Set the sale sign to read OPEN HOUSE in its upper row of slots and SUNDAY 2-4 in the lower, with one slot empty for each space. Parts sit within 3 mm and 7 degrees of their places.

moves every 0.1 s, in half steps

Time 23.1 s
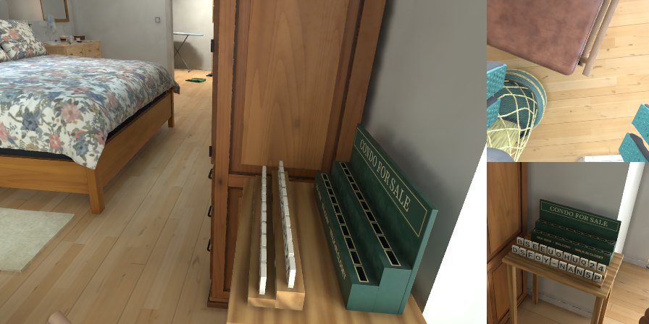C524 R339550285501600499456500410112e235445249

hold
R500500500 B500500502
B500500507
B500500514
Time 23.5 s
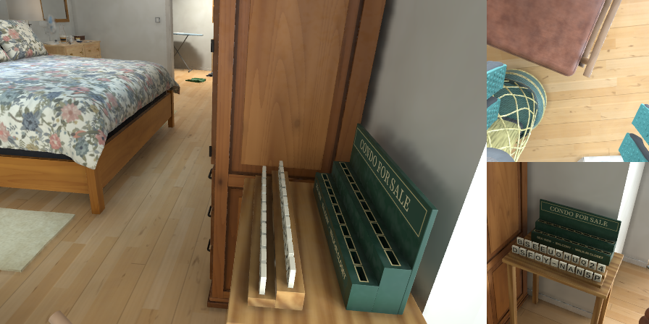C524 R341550286501600500457500410112e236446249

B500500521
R503500503 B500500528
R503498505 B500500535
B500500541
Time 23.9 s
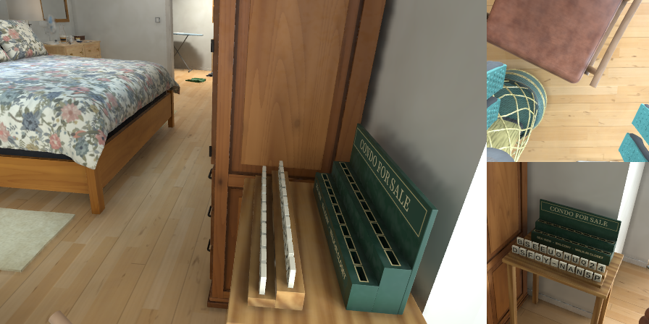C524 R354550297501600500466500406112e251445250

R501500502 B500500547
B500500553
R501500502 B500500558
B500500562
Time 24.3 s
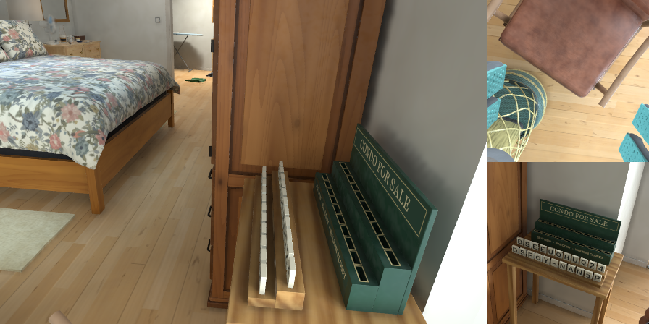C524 R373550318501600500482500402112e278445255

B500500567
B500500571
B500500575
R501498504 B500500578
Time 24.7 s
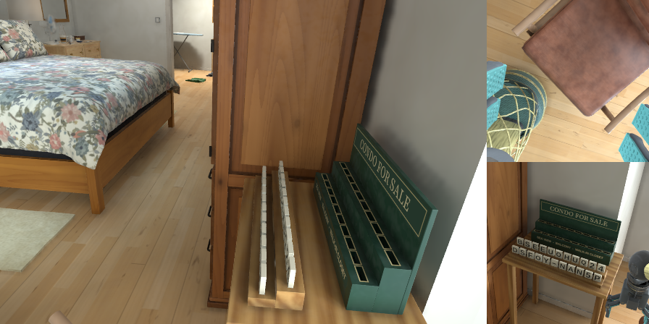C524 R393550352501600500505500400112e314445268

B500500579
B500500581
B500500582
B500500582
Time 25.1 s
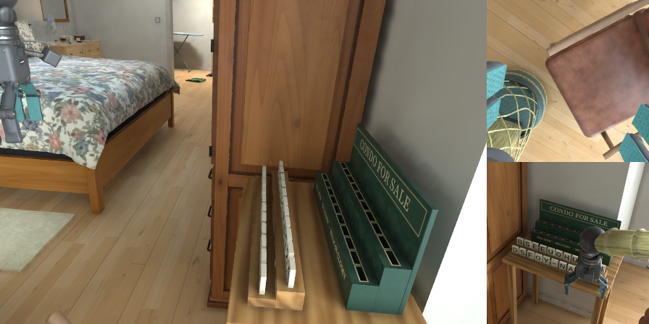C524 R406550393501600500529500404112e350445292

B500500582
B500500582
B500500580
B500500579
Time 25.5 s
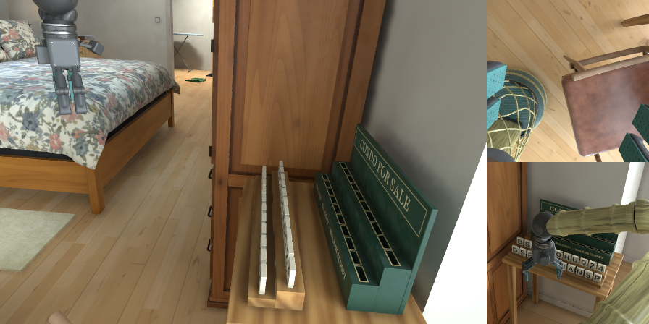C524 R408550437501600500552500415112e379445325

B500500576
B500500572
R498500499 B500500569
B500500565
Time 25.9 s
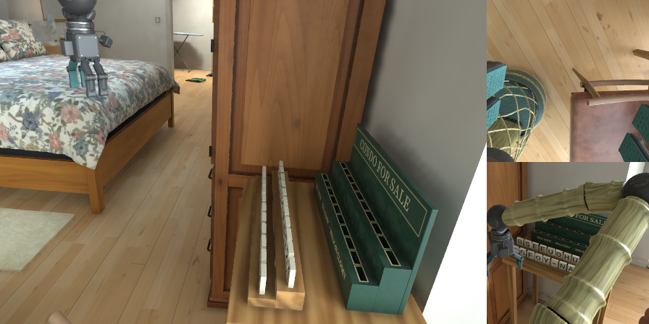C524 R400550474501600500570500428112e397445360

B500500560
B500500555
R499498498 B500500550
B500500544
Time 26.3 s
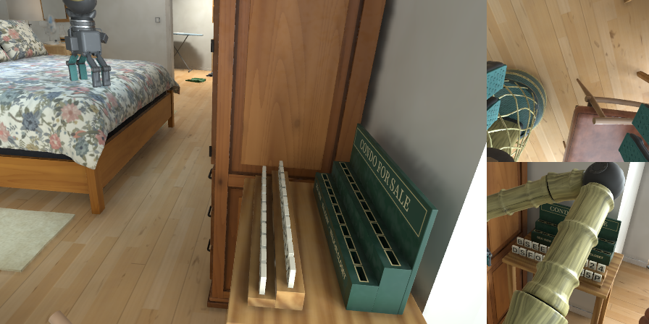C524 R389550500501600500581500441112e405445388

B500500537
B500500531
R501500498 B500500524
B500500517
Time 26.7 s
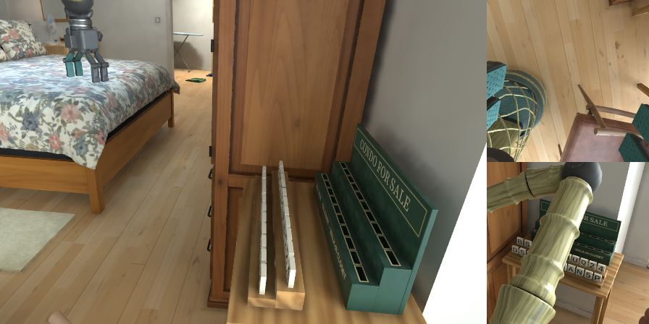C524 R382550514501600500585500448112e408445405

R501498498 B500500510
R501498498
B504500498
B510500492
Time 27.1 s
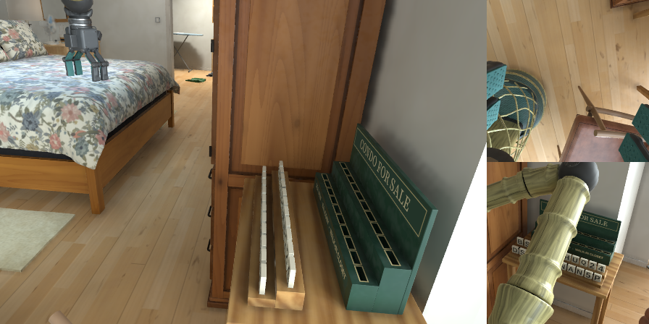C524 R382550515501600501586500449112e409445408

B516500486
B523500481
B529499476
R500500500 B535499471
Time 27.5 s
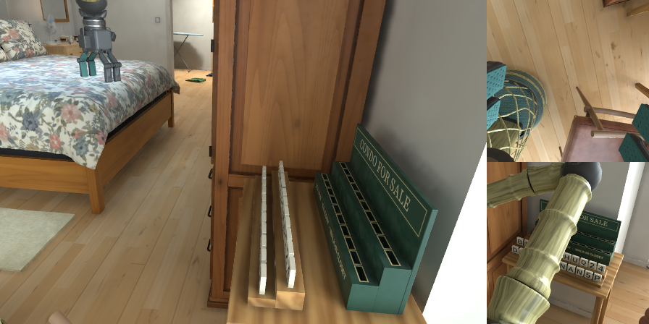C524 R394550515501600501582500443112e413445407

R501500498 B540499468
B545499464
B551498459
B555498455
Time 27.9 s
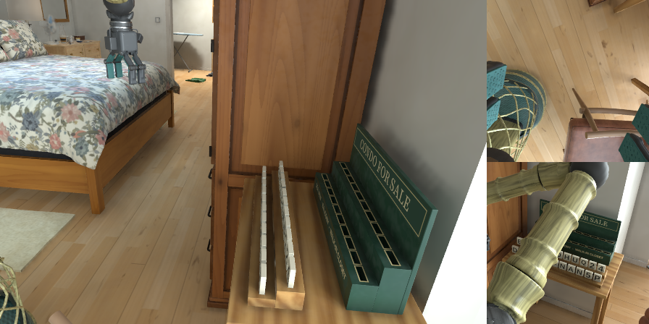C524 R415550513501600501575500434112e421446403

B558497453
B562497451
R501500498 B565497450
B566497447
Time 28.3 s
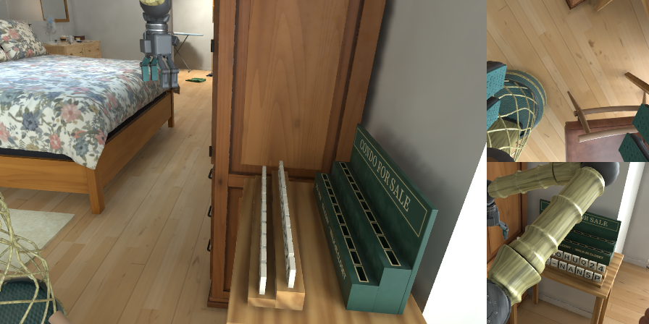C524 R443550507501600500564500423112e431446397

B568496445
B570496445
B569496446
B568496446
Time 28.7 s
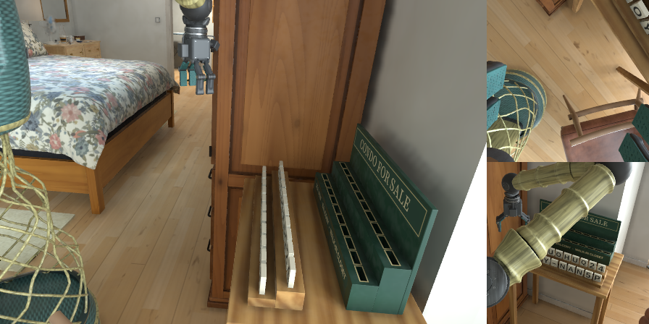C524 R473550494501600500549500413112e441446388

B568496447
B567497449
B564497450
B561497450
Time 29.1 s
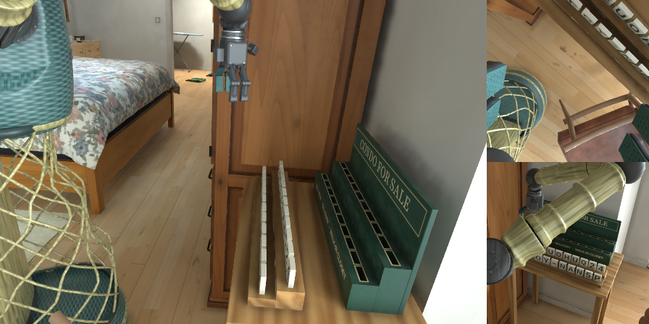C524 R498550479501600500535500406112e451446379

B558497454
B554497458
B550498461
B545498466
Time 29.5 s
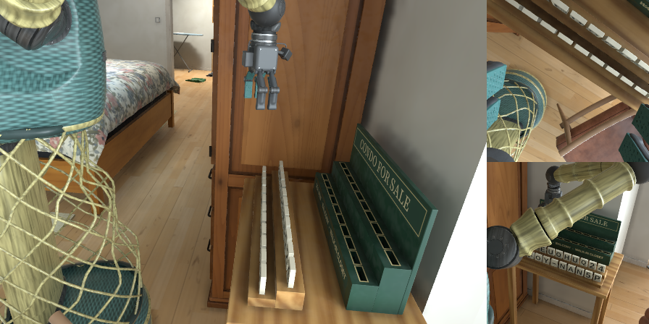C524 R517550463501600500522500403112e456446370

B540498468
R498498501 B534498473
B528499479
R497498503 B522499485
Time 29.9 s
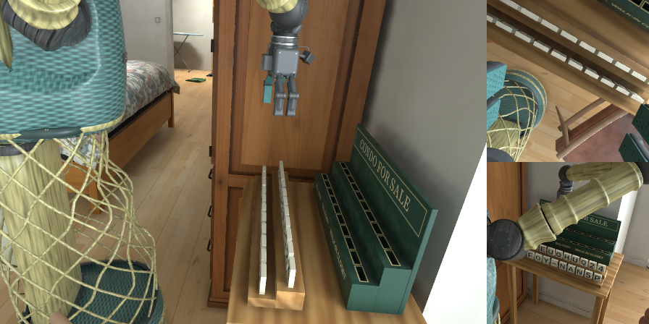C524 R527550452501600500514500401112e460446364

R498498506 B515499489
B509499493
hold
hold
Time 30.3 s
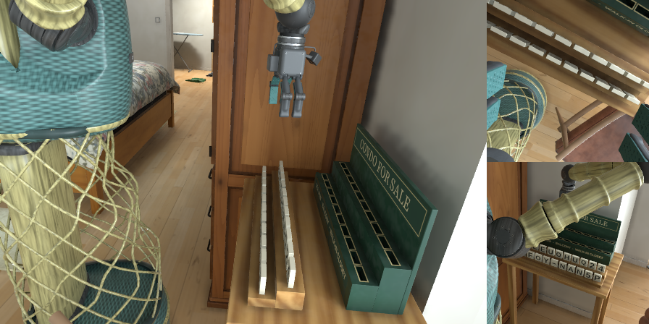C524 R529550451501600500513500401112e462446363

hold
hold
hold
hold
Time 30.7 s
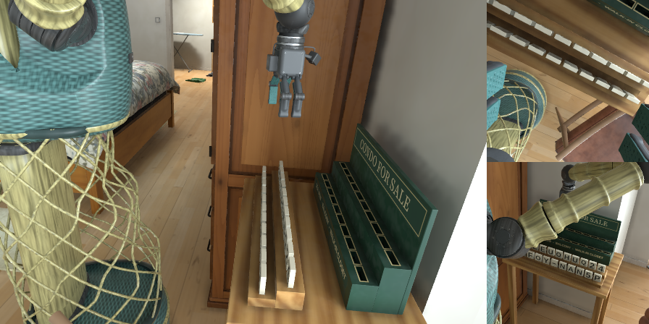C524 R529550450501600500513500401112e461445363

hold
hold
hold
R499512510500514500460 B500500500
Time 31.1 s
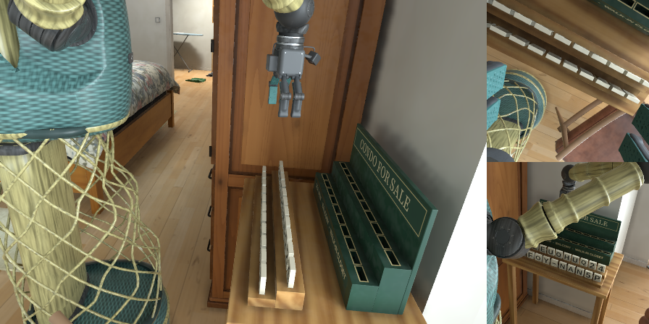C524 R529550450501600500511500401112e461445363

R497524518500528500460
R498530522500532500460
R498528522500532500460
R496526522500534500460
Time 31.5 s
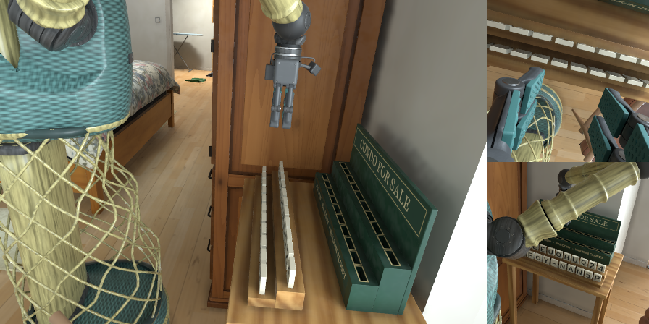C524 R529557455501600500486500401046e466444368

R496526522500534500474
R498528522500532500500
R498528522500532500500
R496528522500532500500
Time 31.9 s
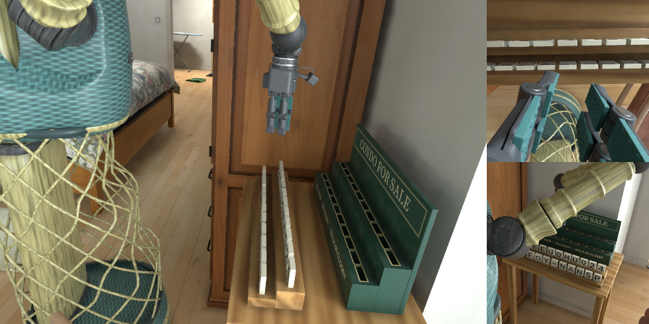C524 R528563460500600500461500408030e471442374

R497528520500532500500
R499526520500532500500
R498526522500532500500
R498526522500532500500
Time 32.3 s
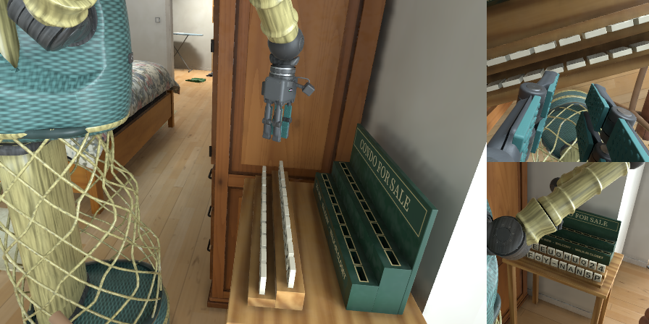C524 R528570464500600499440500420030e477442381

R496526522500532500500
R496526522501534498500
R496528524500532500500
R496526524500532500500
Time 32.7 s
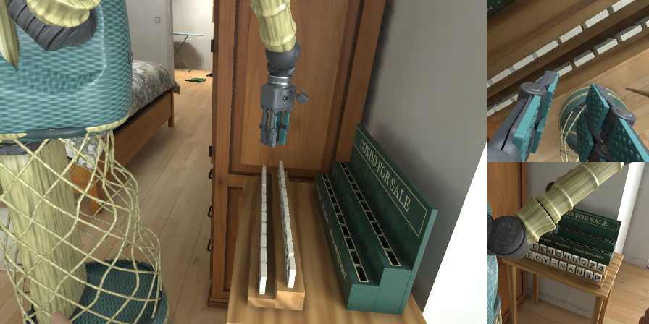C524 R527576469500600499422500438030e482441388

R498526522500532500500
R496526522500532500500
R496526524500532500500
R496524524500534500500e522494541
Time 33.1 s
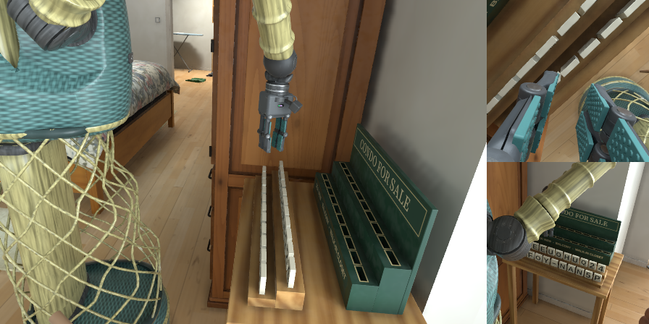C524 R526582474500600499409500460030e488441396

R496524524500534500500
R495524526500532500500
R495524526501532498500
R496524524501532498500
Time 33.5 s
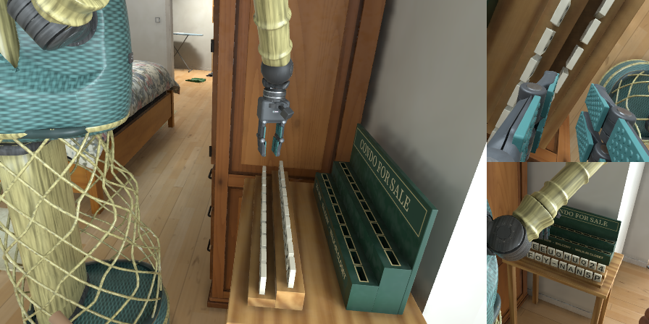C524 R526587480500600500401500484030e493440406

R494524523500532500500
R496526524500530500500
R496526522500526500500
R499528520500514500500
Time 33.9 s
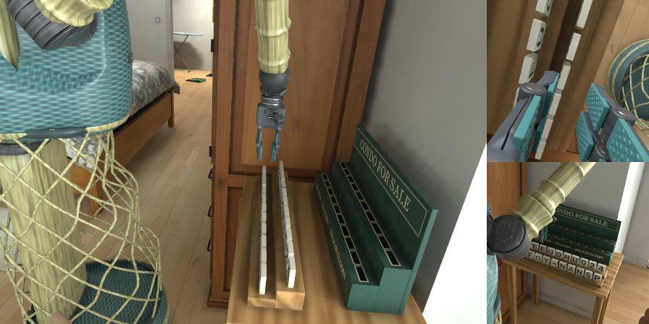C524 R525593484500600500400500505030e497442414

R499530518500504500500
R502532515
R503532511
R505532505
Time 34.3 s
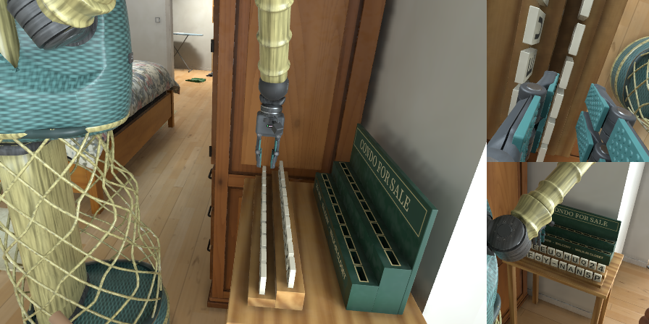C524 R525600487500600500400500506030e502446420

R507530504
R504520501
R502506501
hold
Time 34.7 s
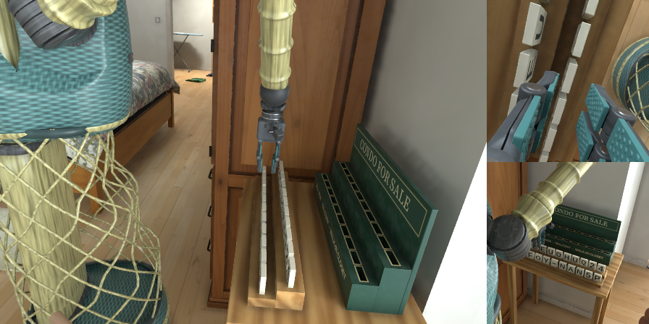C524 R526604488500600500400500506030e504449422

hold
hold
R499532496
R498566491e524538525
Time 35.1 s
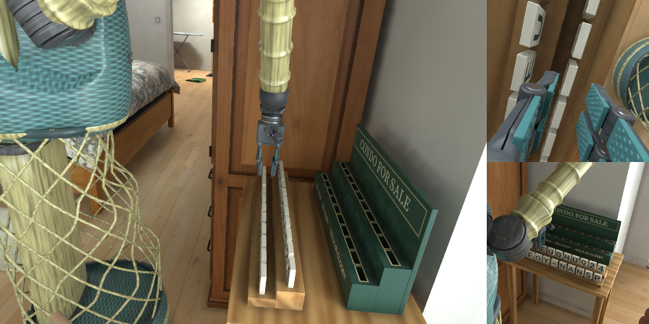C524 R526609487500600500400500506030e505451422

R498578493e529548531
R501572498500500500492e528548528
R499552502
R498528499
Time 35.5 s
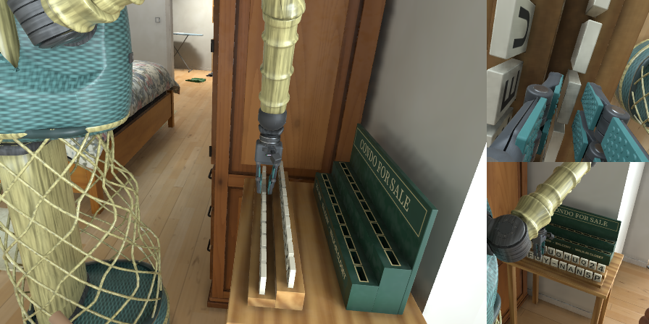C524 R526623486500600500400500506022e511461429

R498510499
hold
R500500500
R500500500500500500486
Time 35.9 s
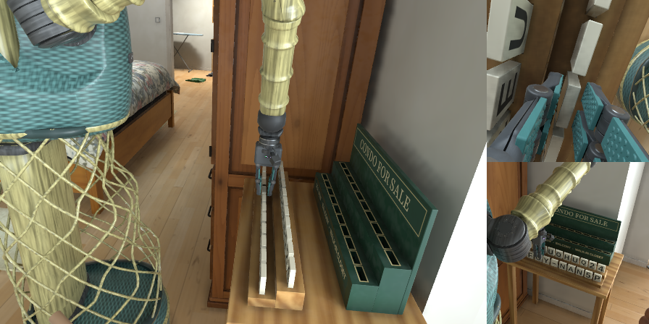C524 R526623486500600500400500506022e511462429

hold
hold
hold
R499496502
R499480502
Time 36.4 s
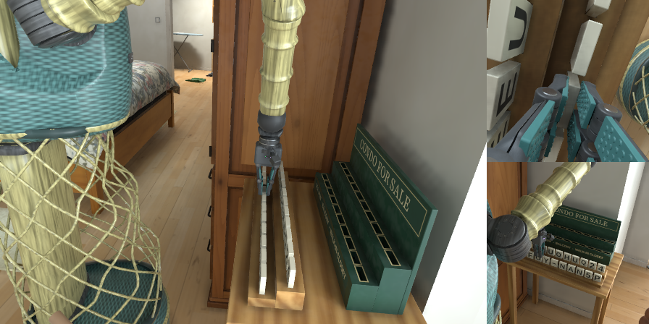C524 R526623486500600500400500506011e511462429

R502458501
R504436501
R506422500
R514410504
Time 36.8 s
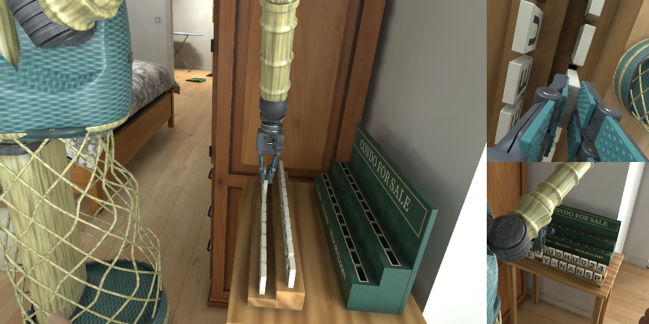C524 R527610486500600500400500506011e506453423

R526408509500500500500
R550428522502500499500e479472484
R573452536504500495500e497492503
R587470545504500493500e510512515
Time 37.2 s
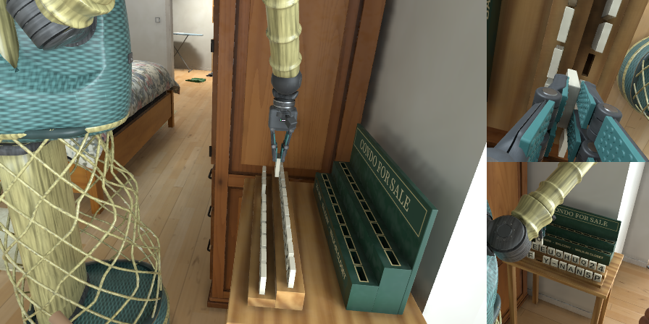C524 R537594491502600501400502506011e502447419

R591480548504500493500
R591484548504500493500
R591484548505500491500
R591486546504502493500
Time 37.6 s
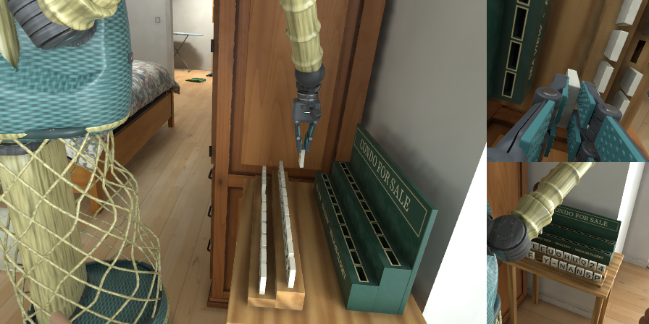C524 R557590501506600504400506506011e506452424

R594488544504502493500e520528532
R595492538505500491500e521532531
R595498530505500491500e521538529
R588504520e520542524
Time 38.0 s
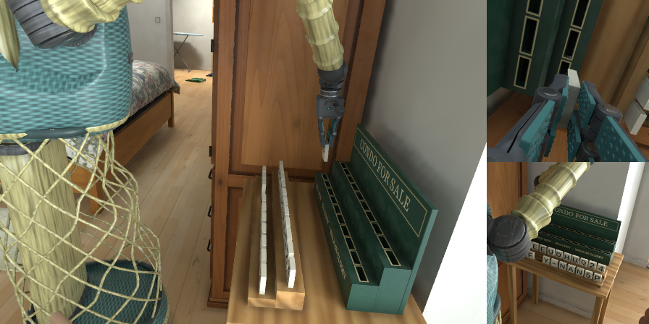C524 R578588509511599507401510507011e511460431

R576510510501500496500e519542522
R559512506501500496500e514534516
R541508503e509526511
R521504499e505512505
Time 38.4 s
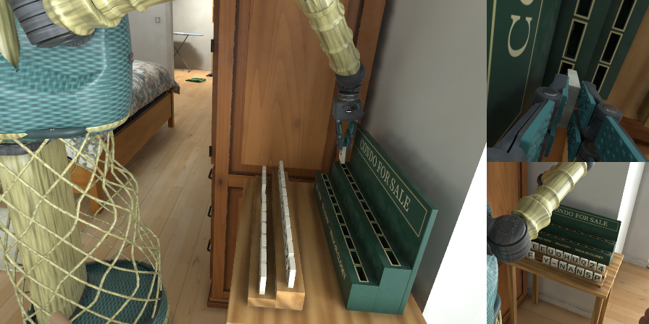C524 R592590511512599508401512507011e514468434

hold
R500500500
hold
hold
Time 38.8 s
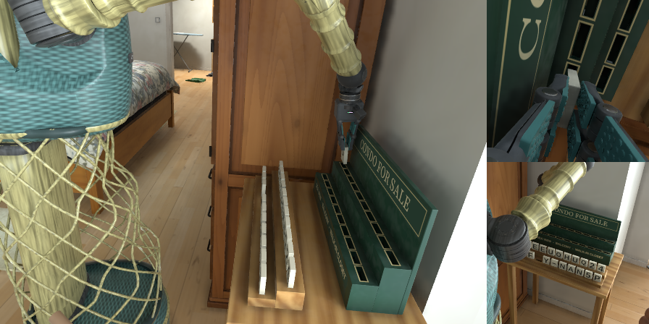C524 R593590511513599508401512507011e514469435

R500504500
R500508500
R501510502
R501510502
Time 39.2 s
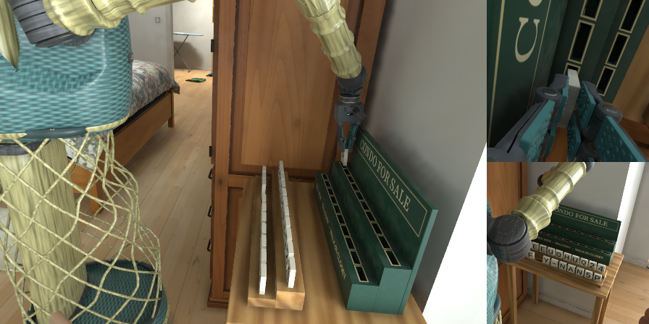C524 R593592511513599508401512507011e515470435

R502510501
R500510500
R499508502500498500500
R498506499
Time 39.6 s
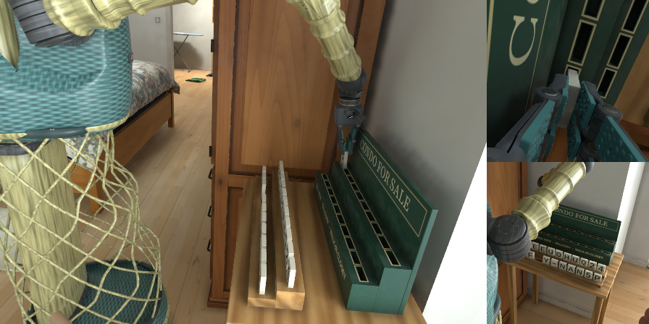C524 R593594511513599508401512506012e515472435

R499506498
R501506498496500499500
R501504502494500500500
R502506507492500500500
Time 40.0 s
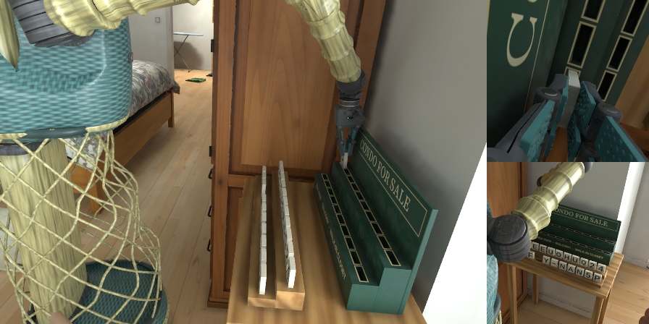C524 R593595511512599505401512506012e516472437

R504508507492500500500
R505508505492500500500
R503508505494500498500
R503508503496500499510
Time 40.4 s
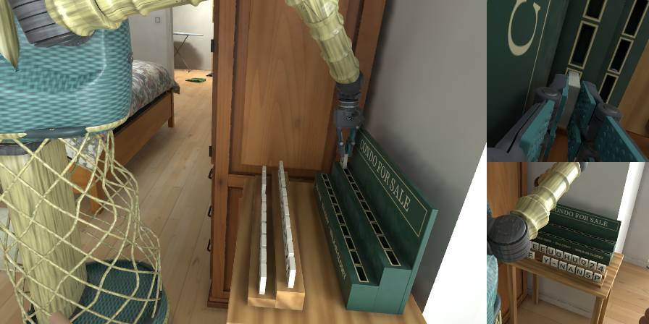C524 R594597512512599499401512506012e516473443

R502506501498500499508
hold
R500500500
hold
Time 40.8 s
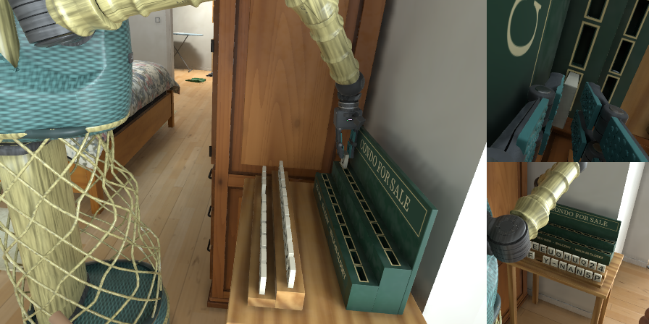C524 R594598512512599499401512506020e517473443

hold
hold
hold
R498482501
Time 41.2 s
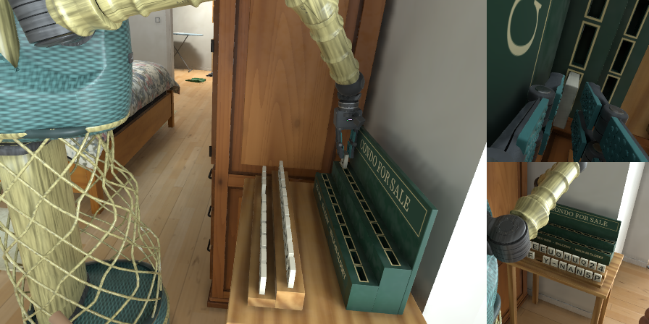C524 R594598512512599499401512506020e517473443

R492464498
R484460481
R472472459500500500510
R462490436501500502500e480464445
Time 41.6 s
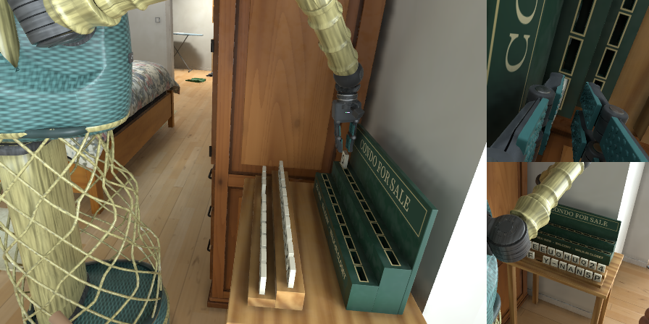C524 R590591506513599499401513506024e514466438

R454508419501500504500
R449512412
R450512410499500504500
R450512410
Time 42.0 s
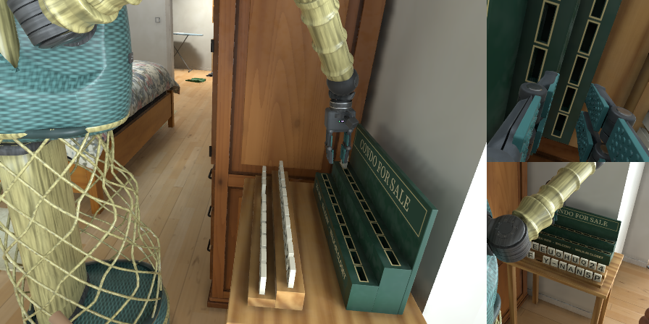C524 R579593486510599499401510505030e509461422

R449512412501500504500
R449514412
R450514410499500504500e468490433
R450512410499500504500e466490435
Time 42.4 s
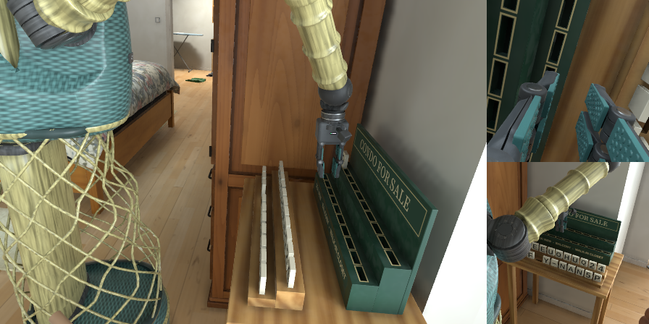C524 R568597466508600500400508505030e502458406

R449512412499500504500e463494432
R449512412499500504500e461498429
R449512412501500504500e459500431
R451512412501500504500e456500432
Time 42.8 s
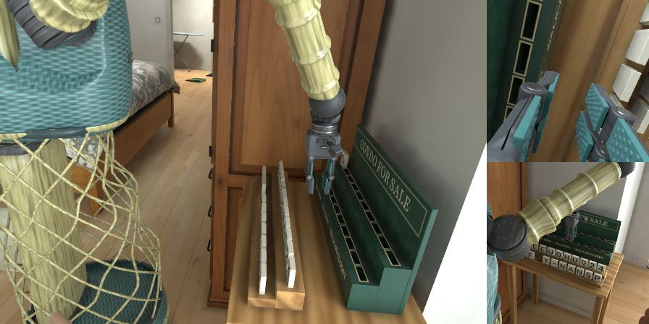C524 R557600446506600500400506505030e493457390

R449514412499500504500e452504431
R449512412499500504500
R449512412499500504500
R451512412499500504500
